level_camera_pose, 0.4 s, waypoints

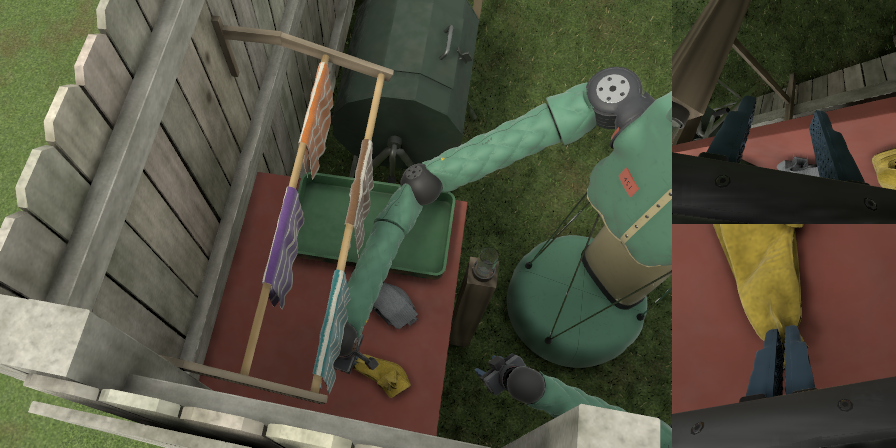R -95 1766 376, 10 99 -4, -36 0 -93, 5. L 275 1765 351, -28 87 40, -82 0 -57, 49. Base. Camera 1820, -7 91 41, 100 8 0
R476942344510599496464500407005 L569941338472587540418500443049 B500500500

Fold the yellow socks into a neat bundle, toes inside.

R482937341489599506458501409000
